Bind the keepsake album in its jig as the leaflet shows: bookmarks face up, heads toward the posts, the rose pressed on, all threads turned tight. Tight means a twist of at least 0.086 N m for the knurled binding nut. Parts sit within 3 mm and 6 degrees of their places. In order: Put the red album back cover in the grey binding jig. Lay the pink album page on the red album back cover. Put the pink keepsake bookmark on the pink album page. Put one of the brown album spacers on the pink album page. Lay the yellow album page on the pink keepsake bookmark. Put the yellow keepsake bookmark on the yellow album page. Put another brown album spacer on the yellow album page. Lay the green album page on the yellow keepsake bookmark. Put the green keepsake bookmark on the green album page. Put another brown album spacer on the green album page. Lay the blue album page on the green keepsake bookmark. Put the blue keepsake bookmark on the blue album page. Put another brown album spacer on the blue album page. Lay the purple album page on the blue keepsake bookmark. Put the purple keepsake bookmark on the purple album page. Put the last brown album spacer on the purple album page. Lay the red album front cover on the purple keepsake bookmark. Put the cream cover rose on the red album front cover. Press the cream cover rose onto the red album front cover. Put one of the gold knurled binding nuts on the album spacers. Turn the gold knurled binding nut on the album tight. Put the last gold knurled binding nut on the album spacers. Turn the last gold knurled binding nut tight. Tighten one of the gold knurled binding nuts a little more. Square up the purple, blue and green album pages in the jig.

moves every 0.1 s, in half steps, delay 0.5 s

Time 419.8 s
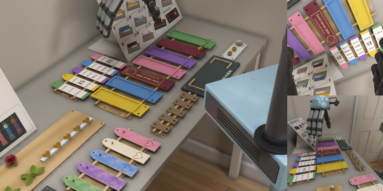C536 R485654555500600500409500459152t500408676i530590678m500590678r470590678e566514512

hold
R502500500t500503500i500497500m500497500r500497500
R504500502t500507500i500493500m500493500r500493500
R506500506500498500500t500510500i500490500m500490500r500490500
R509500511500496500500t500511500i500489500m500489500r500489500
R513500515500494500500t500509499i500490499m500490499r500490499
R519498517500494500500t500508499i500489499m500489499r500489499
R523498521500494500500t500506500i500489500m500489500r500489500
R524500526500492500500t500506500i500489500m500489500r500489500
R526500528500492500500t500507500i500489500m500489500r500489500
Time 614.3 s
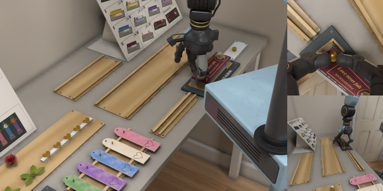C536 R538699549498600504470496595008t500481658i530597675m500512661r470597675e544521506

R502500500498384500500t500495501
R504500500498386500500
R504500502500386500500e532502526
R504500502500386502500t500495503
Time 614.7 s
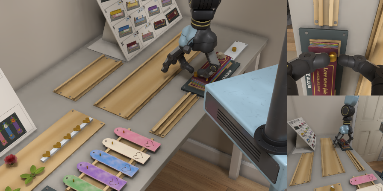C536 R538698548497600502410496544014t500478657i530597675m500515661r470597675e553519513

R504500500498384500500t500499502i500506497m500501500r500507497e530504526
R502502500498384500500t500504501i500515492m500502500r500516491
R500502500500386500500t500506499i500517490m500502499r500517490
R502502502500390502500i500516490r500515490e523506521
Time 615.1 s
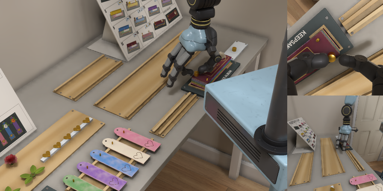C536 R538698547497600499408497462016t500477656i530597675m500516661r470597675e561519519

R502504500500406502500i500513490r500513490
R500504500500430500500i500512491m500498500r500511491
R500502500500466500500t500504500m500495500
R500500500500496500500t500504500
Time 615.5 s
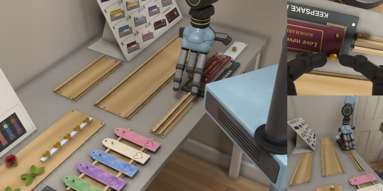C536 R539698548499600497468496405020t500474659i530602672m500517661r470603673e567520524

R500500500500510500500t500504500m500495500
R500500500500518500500t500499500m500495500
R500500498500536500500m500495500
R500500498500556500500t500501499m500498499
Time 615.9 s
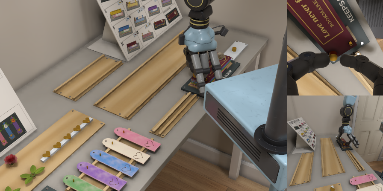C536 R539699548501600497536497407016t500479658i530621660m500518660r470621661e571521528

R498500500500582500500t500505498i500497502m500495497r500496503
R500500500500604500500t500508496i500493506m500491494r500493506
R500500500500612500500t500509496i500490508m500489493r500493506
R500500500500614498500t500509496i500492506m500488493r500492506
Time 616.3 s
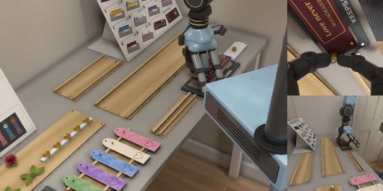C536 R539699548501600497531497405009t500480658i530625657m500512660r470624657e571521528

R500500500500614498500i500494504r500492506e466498474
R500502498500614500500i500497502r500492506
R500502498500614500500r500492505
R500502498500614500500r500492505e462500474
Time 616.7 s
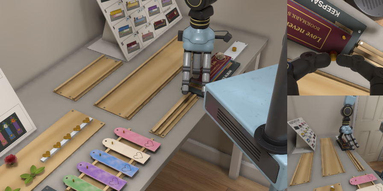C536 R538699548498600497467496406008t500481658i530618663m500512660r470620661e567520524

R500502498500614500500i500503498m500486492r500492505
R500502498500612500500r500492505
R502502500500612500500
R502502500500614498500
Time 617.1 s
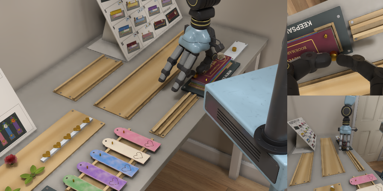C536 R538699548497600499412496452008t500481658i530606671m500512660r470612667e562520521

R502502498500614498500
R502502498500610500500e442510460
R502502498500592500500
R500502498500570500500
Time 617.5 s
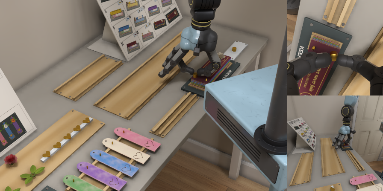C536 R538699548496600501406496533008t500482658i530605672m500512660r470603673e554520515

R500500498500538500500
hold
hold
R498500500500494500500t500506497i500502499m500489494
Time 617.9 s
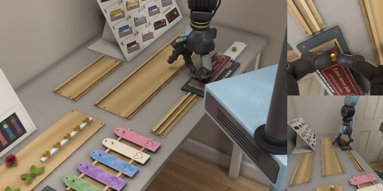C536 R538699549498600504469496595008t500482658i530606672m500512661r470599675e541522506

R498498500500484500500t500502499i500501500m500496498
R498498500500464500500t500499500m500501500
R500496498500442500500
R500496498500416500500t500498500
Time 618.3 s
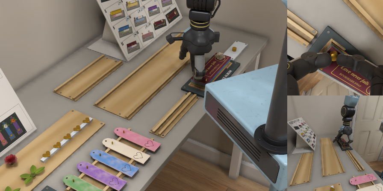C536 R538699549499600504493496600008t500482658i530606672m500512661r470599675e539522504

R500498498498394500500m500502500
R500500500498386500500t500496500i500502499m500504500r500502499
R500500500500384500500t500498500i500504497m500505500r500505497
R500500498500384502500t500500499i500508494r500514492
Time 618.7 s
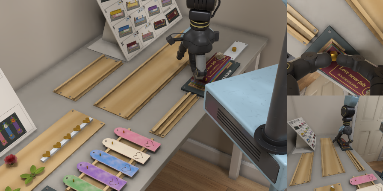C536 R538699549499600504476496597008t500481658i530606672m500513661r470599675e542521506

R500500498500386502500i500509493r500514491e540498527
R502500500500386500500t500501500i500512491r500514491
R500500498500386500500t500501500i500512491m500500499r500510492
R502500498500386500500i500509492r500510492
